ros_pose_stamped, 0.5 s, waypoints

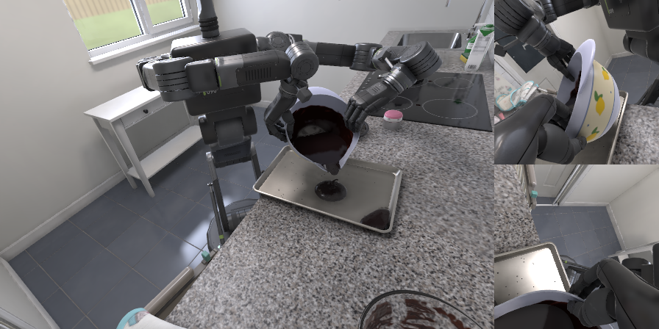R 342 147 148, -8 33 -94, -24 -92 -30, 0, tips 15 41 124, 23 52 125, 4 54 125, -13 51 121, -28 51 109. L 361 350 148, -15 -19 -97, -5 98 -18, 0, tips 16 -39 123, 23 -52 124, 5 -53 125, -11 -56 120, -27 -61 108. Camera 951 -54 543, -79 9 -61, 21 97 -13
right_pose: {position: {x: 0.3422, y: 0.1474, z: 0.1478}, orientation: {x: -0.979, y: 0.112, z: 0.060, w: 0.162}}
right_gripper: {position: 0.0000}
right_thumb: {thumb_x: 0.0151, thumb_y: 0.0407, thumb_z: 0.1240}
right_index: {index_x: 0.0232, index_y: 0.0524, index_z: 0.1255}
right_middle: {middle_x: 0.0039, middle_y: 0.0536, middle_z: 0.1252}
right_ring: {ring_x: -0.0133, ring_y: 0.0509, ring_z: 0.1208}
right_little: {little_x: -0.0277, little_y: 0.0505, little_z: 0.1090}
left_pose: {position: {x: 0.3608, y: 0.3498, z: 0.1483}, orientation: {x: 0.019, y: -0.992, z: 0.093, w: 0.078}}
left_gripper: {position: 0.0000}
left_thumb: {thumb_x: 0.0164, thumb_y: -0.0395, thumb_z: 0.1235}
left_index: {index_x: 0.0232, index_y: -0.0518, index_z: 0.1244}
left_middle: {middle_x: 0.0054, middle_y: -0.0530, middle_z: 0.1247}
left_ring: {ring_x: -0.0115, ring_y: -0.0558, ring_z: 0.1203}
left_little: {little_x: -0.0274, little_y: -0.0609, little_z: 0.1085}

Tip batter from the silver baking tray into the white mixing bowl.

right_pose: {position: {x: 0.3421, y: 0.1474, z: 0.1491}, orientation: {x: -0.978, y: 0.113, z: 0.060, w: 0.164}}
right_thumb: {thumb_x: 0.0161, thumb_y: 0.0681, thumb_z: 0.1107}
right_index: {index_x: 0.0200, index_y: 0.0380, index_z: 0.1191}
right_middle: {middle_x: 0.0036, middle_y: 0.0479, middle_z: 0.1226}
right_ring: {ring_x: -0.0124, ring_y: 0.0470, ring_z: 0.1190}
left_pose: {position: {x: 0.3601, y: 0.3494, z: 0.1492}, orientation: {x: 0.021, y: -0.992, z: 0.093, w: 0.078}}
left_thumb: {thumb_x: 0.0211, thumb_y: -0.0695, thumb_z: 0.1084}
left_index: {index_x: 0.0202, index_y: -0.0380, index_z: 0.1176}
left_middle: {middle_x: 0.0051, middle_y: -0.0429, middle_z: 0.1190}
left_ring: {ring_x: -0.0112, ring_y: -0.0512, ring_z: 0.1184}
